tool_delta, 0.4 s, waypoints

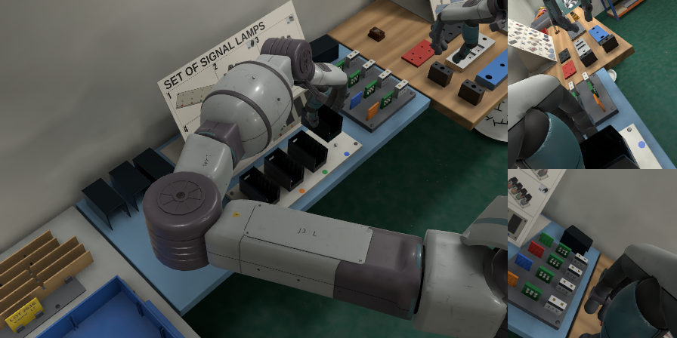R 477 983 1152, 0 100 0, -70 0 71, 27, tips 22 34 153, 29 81 154, 6 81 154. L 163 1022 982, 0 100 1, -73 1 -69, 42, tips 21 -26 153, 29 -88 154, 6 -89 154. Base. Camera 1173, 0 78 62, 100 0 0

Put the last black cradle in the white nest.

R500500500500500500500t500500500i500500500m500500500 L498459553501499498485t501488498i501508499m500504499 B500500500
